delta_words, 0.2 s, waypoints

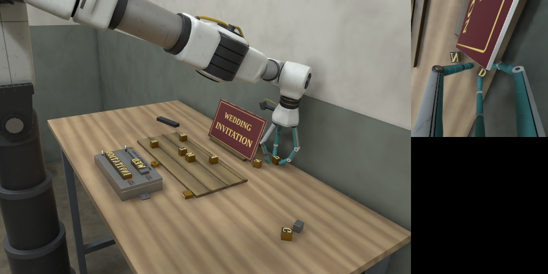R 247 511 1008, -7 99 16, 92 0 40, 32, tips 0 -23 200, 19 11 199, -19 12 199. Base. Camera 529, 1 40 92, 100 -3 0

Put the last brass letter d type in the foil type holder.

R right 1 near 1 tipaway 0 close 7t500505500i497498500m504497500 B500500500
